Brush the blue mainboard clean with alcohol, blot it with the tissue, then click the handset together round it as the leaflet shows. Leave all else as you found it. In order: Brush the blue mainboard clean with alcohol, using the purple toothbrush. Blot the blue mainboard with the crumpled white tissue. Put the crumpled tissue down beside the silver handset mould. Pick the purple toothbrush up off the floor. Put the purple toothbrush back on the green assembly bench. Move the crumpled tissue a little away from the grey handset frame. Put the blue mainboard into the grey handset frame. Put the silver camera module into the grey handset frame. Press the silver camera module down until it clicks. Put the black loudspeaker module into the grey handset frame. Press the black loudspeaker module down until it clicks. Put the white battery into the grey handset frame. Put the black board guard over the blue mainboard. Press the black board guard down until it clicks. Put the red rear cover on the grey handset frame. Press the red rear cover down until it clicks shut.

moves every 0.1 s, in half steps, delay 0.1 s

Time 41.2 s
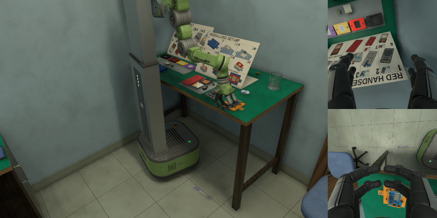C533 R570680521512598485439520577006t518489631i518511631m482510630r482490631e527618599 L520620779500600500460500591126t518574647i518426647m482426647r482574647e489586715

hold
R506500510503500500500t500496500i500504500m500505500r500495500
R518500524505500503500t500490500i500510500m500510500r500490500
R536498543507502505500t500485500i500515500m500515500r500485500
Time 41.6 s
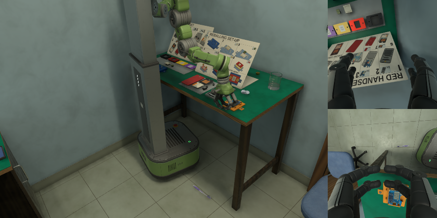C533 R571680522512598486439519577009t518487631i518512631m482512630r482488631e527618599 L520620779500600500460500591126t518574647i518426647m482426647r482574647e489586715

R548498559509502508500t500484501i500517500m500517500r500483500
R556498568511502509500i500512500m500512500r500488500
R560500573514502509500
R558500571512502508500
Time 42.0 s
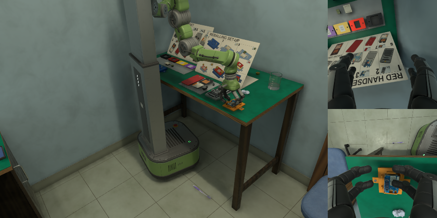C533 R581679534506599492439510579043t518470632i518529631m482529631r482471631e529617599 L520620779500600500460500591126t518574647i518426647m482426647r482574647e489586715

R553498565512502508500t500500499
R540498550510502505500
R525500534508502503500
R510498515504500502500
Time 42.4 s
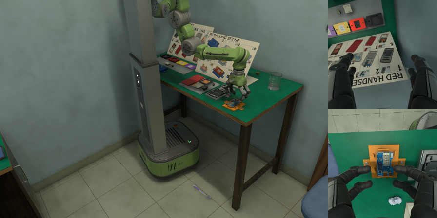C533 R590679546501600498440502580045t518470631i518530631m482530631r482470631e533617599 L520620779500600500460500591126t518574647i518426647m482426647r482574647e489586715

R503498503
hold
hold
R509492513
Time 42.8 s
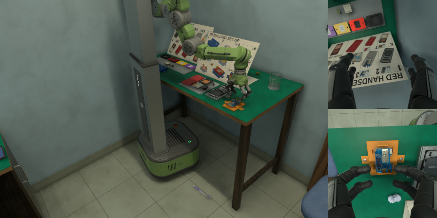C533 R592679548500600500440500580045t518470631i518530631m482530631r482470631e534616598 L520620779500600500460500591126t518574647i518426647m482426647r482574647e489586715

R526484533500496500500
R548480559500492500500
R563484583500490500500
R568496595500490500500
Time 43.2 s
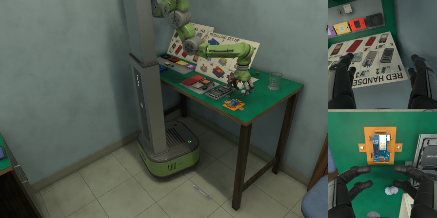C533 R599677557500600500437500578045t518470631i518530631m482530631r482470631e535616599 L520620779500600500459500591126t518574647i518426647m482426647r482574647e489586715

R565510594501492499500
R548516575501494499500
R531514550501496499500
R511510525
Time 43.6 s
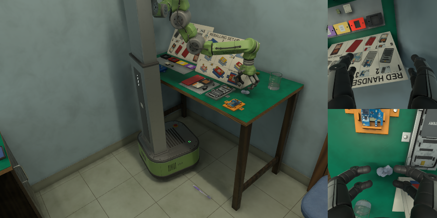C533 R611678573499600499433500575045t518470631i518530631m482530631r482470631e540616602 L520621780500600500460500591126t518574647i518426647m482426647r482574647e489586715

hold
hold
R499498499
hold
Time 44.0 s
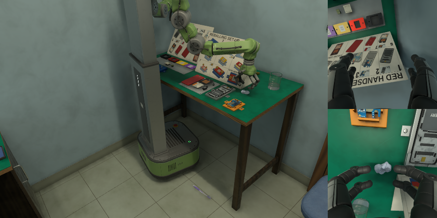C533 R613679576500600500433500574045t518470631i518530631m482530631r482470631e540616602 L520620779500600500460500591126t518574647i518426647m482426647r482574647e488586715

hold
hold
R500498497
hold
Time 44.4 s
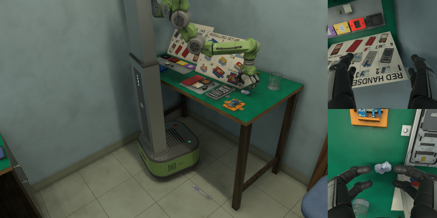C533 R613679576500600500433500574045t518470631i518530631m482530631r482470631e540616602 L520621780500600500460500591126t518574647i518426647m482426647r482574647e488586715

hold
hold
R497506503500492500500t500497501i500503501m500503501r500497501
R498516504500486500500
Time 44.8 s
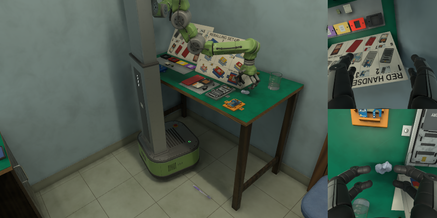C533 R613679576500600500432500574045t518470631i518530631m482530631r482470631e541616602 L520620779500600500460500591126t518574647i518426647m482426647r482574647e488586715

R498530504500480500500t500498501i500502501
R498540504500478497500m500501501
R497542503499482499500
R499536501500490500500
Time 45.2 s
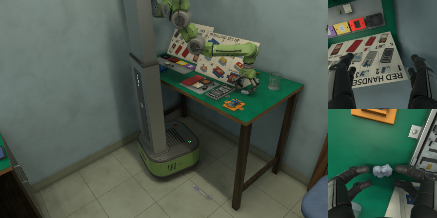C533 R613686577500600500423500563050t518467632i518533632m482533632r482467632e540617602 L520620780500600500460500591126t518574647i518426647m482426647r482574647e488586715

R499526501500496500500
R497516500
R497506500
hold
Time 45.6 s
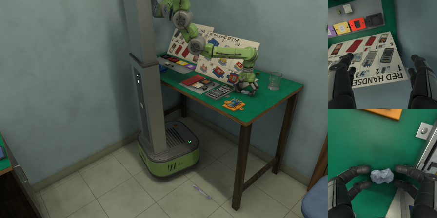C533 R613692577499600500421500561050t518467632i518533632m482533632r482467632e541617602 L520620779500600500460500591126t518574647i518426647m482426647r482574647e488586715

hold
hold
R500500500t500503499i500497499m500497499r500503499
Rt500505499i500495499m500495499r500505499
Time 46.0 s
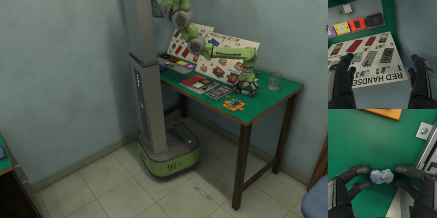C533 R613692577500600500421500561050t518467632i518533632m482533632r482467632e541617602 L520620779500600500460500591126t518574647i518426647m482426647r482574647e488586715

Rr500505499
Ri500496499m500497499r500505499
Rt500506500i500495500m500494500r500505500
Ri500495500m500494500r500505500
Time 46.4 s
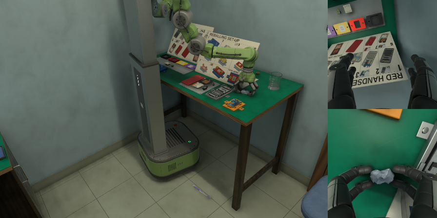C533 R613692577500600500421500561040t518472631i518528631m482528631r482473630e541617602 L520620779500600500460500591126t518574647i518426647m482426647r482574647e489586715

Ri500495500r500505500
Ri500495500m500494500r500505500
Rt500501499i500495500m500494499r500505500
Rt500502499i500495500m500494499r500505500
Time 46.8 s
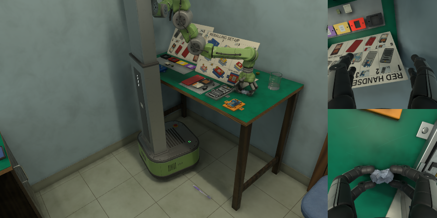C533 R613692577500600500421500561029t518477631i518522631m482522631r482478630e541617602 L520620779500600500460500591126t518574647i518426647m482426647r482574647e488586715

Rt500503500i500495500m500494500r500505500
Rt500503500i500495500m500495500r500505500
Rt500504500i500495500m500495500r500505500
Rt500504500i500495500m500494500r500505500
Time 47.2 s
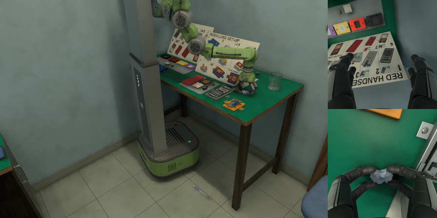C533 R613692577500600500421500561021t518480631i518517631m482516631r482483631e541617602 L520620779500600500460500591126t518574647i518426647m482426647r482574647e488586715

Rt500504500i500495500r500505500
Rt500504500i500495500m500494500r500506500
Rt500504500i500494500m500494500r500506500
Rt500504500i500494499m500494499r500506499
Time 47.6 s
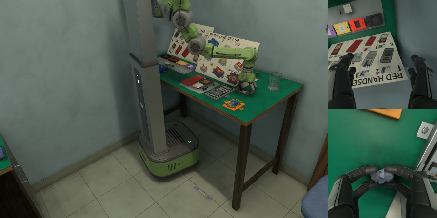C533 R613692577500600500421500561011t518485631i518512631m482510631r482488632e541617602 L520620779500600500460500591126t518574647i518426647m482426647r482574647e488586715

Rt500504500i500494499m500494499r500506499
Rt500504500i500494499m500494499r500507499
Rt500504500i500494500m500494500
Rt500505500i500495500m500494499r500502499
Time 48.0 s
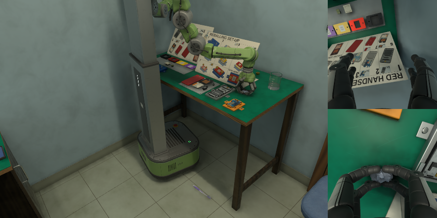C533 R613692577500600500421500561000t518490631i518506631m482506632r482491633e541617602 L520620779500600500460500591126t518574647i518426647m482426647r482574647e488586715

Rt500505499i500494499m500499498
Rt500506499i500497499m500499498
Rt500502498i500496497m500495497r500506497
Rt500504497i500493495m500492496r500509495
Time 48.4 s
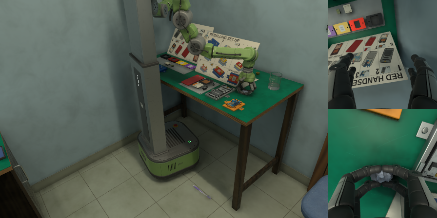C533 R613692577500600500421500561000t518492632i518506633m482506632r482490633e541617602 L520620780500600500459500591126t518574647i518426647m482426647r482574647e488586715

Rt500506495i500489493m500488494r500512493
Ri500488493r500512493
hold
Rm500489493
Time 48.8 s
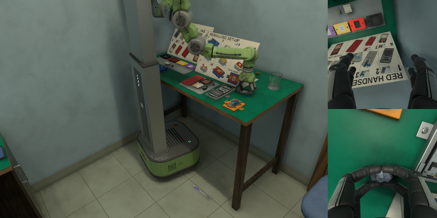C533 R613692577500600500421500561000t518492631i518506632m482504632r482491632e541617602 L520620779500600500460500591126t518574647i518426647m482426647r482574647e488586715

hold
hold
R499490499
R499480499
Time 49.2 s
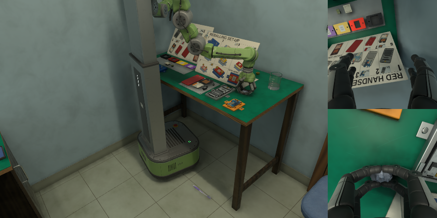C533 R613692577500600500421500561000t518492631i518505632m482504632r482491632e541617602 L520620779500600500459500591126t518574647i518426647m482426647r482574647e488586715

R496466496
R489458491
R476462473
R460472452
